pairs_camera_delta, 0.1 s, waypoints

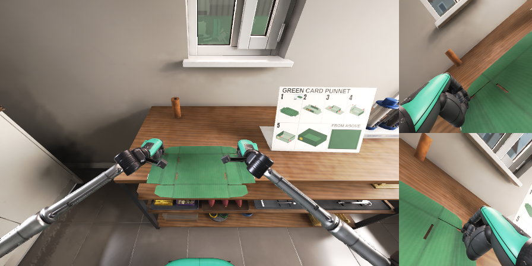R 187 100 634, 2 47 88, 10 -88 47, 0, tips 21 44 80, 16 53 126, 6 44 74, -10 40 66, -22 38 60. L -179 97 636, 7 48 87, -17 87 -46, 0, tips 21 -44 80, 17 -49 125, 6 -44 74, -10 -40 66, -22 -39 60. Base. Head 0 35. Camera 508, 0 -74 -67

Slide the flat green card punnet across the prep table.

R: position x=+1 y=+6 z=-5 rotation rx=-0.1 ry=-0.1 rz=-0.3 thumb thumb_x=+0 thumb_y=+0 thumb_z=+0 index index_x=+0 index_y=-1 index_z=+0 middle middle_x=+0 middle_y=+0 middle_z=+0 ring ring_x=+0 ring_y=+0 ring_z=+0 little little_x=+0 little_y=+0 little_z=+1 | L: position x=+2 y=+6 z=-4 rotation rx=-0.4 ry=-0.3 rz=+0.2 thumb thumb_x=+0 thumb_y=+0 thumb_z=+0 index index_x=-2 index_y=-2 index_z=+1 middle middle_x=+0 middle_y=+0 middle_z=+0 ring ring_x=+0 ring_y=+0 ring_z=+1 little little_x=+0 little_y=+0 little_z=+1 | base forward=-1 left=+0 turn_left=+0.0 | head pan=+0.6 tilt=-0.6
